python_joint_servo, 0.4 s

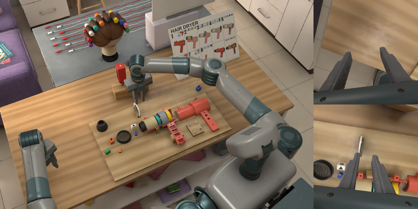R joints 91 8 -88 61 -90 92 -117, 734 -19 125, 0 1 -100, -18 -98 0, 26. L joints 96 64 -87 84 -89 99 -139, 617 526 181, 0 0 -100, 35 -94 0, 63. Torso joints 654. Base. Camera -149 546 1502, 47 -36 -80, -61 -80 0
right.servo_j([1.582, 0.144, -1.538, 1.059, -1.574, 1.601, -2.042])
right.gripper.move(0.026)
left.servo_j([1.667, 1.108, -1.510, 1.460, -1.548, 1.721, -2.434])
left.gripper.move(0.063)
torso.move(0.654)
base.move(0.000, 0.000, 0.000)

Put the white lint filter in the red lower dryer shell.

right.servo_j([1.546, 0.100, -1.555, 1.008, -1.596, 1.563, -2.050])
